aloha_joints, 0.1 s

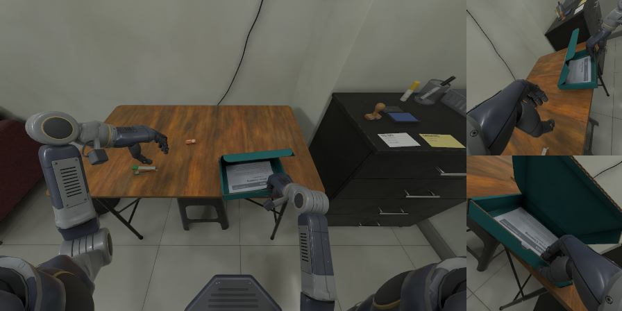R joints 60 -6 -57 112 10 -64 -21, 461 -154 32, 17 5 -99, 95 25 17, 0, tips 16 40 124, 22 53 126, 4 52 125, -12 51 121, -27 51 110. L joints 46 44 -24 105 64 -106 -28, 470 244 239, 12 -13 -98, -69 70 -18, 40, tips 15 -19 124, 21 -74 126, 4 -74 125, -12 -75 122, -28 -77 109. Torso joints 529. Base. Head 0 48. Camera 111 1 638, 67 0 -74, 0 -100 0
[0.798, 0.772, -0.418, 1.841, 1.120, -1.842, -0.488, 0.42, 0.015, -0.019, 0.124, 0.021, -0.074, 0.126, 0.004, -0.074, 0.125, -0.012, -0.075, 0.122, -0.028, -0.077, 0.109, 1.041, -0.111, -0.987, 1.958, 0.181, -1.120, -0.362, 0.00, 0.016, 0.040, 0.124, 0.022, 0.053, 0.126, 0.004, 0.052, 0.125, -0.012, 0.051, 0.121, -0.027, 0.051, 0.110, 0.529, 0.000, 0.000, 0.000, 0.001, 0.838]

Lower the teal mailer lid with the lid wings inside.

[0.798, 0.772, -0.417, 1.840, 1.120, -1.842, -0.488, 0.42, 0.015, -0.019, 0.124, 0.021, -0.074, 0.126, 0.004, -0.075, 0.125, -0.012, -0.075, 0.121, -0.028, -0.077, 0.109, 1.062, -0.141, -1.117, 1.956, 0.015, -1.083, -0.192, 0.00, 0.017, 0.053, 0.119, 0.021, 0.045, 0.122, 0.004, 0.048, 0.124, -0.013, 0.050, 0.121, -0.027, 0.050, 0.109, 0.529, 0.000, 0.000, 0.000, -0.002, 0.839]
